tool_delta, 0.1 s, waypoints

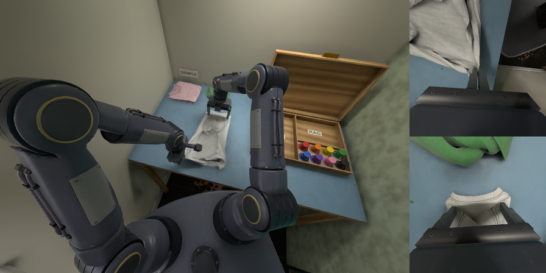R 79 689 596, 0 100 0, 96 0 -27, 103. L -103 639 303, 4 99 11, -27 12 -95, 3. Base. Head -15 57. Camera 706, 0 84 54, 100 0 0

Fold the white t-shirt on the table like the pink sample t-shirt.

R499500500500500500500 L517505495509495502498 B500500500 E501500
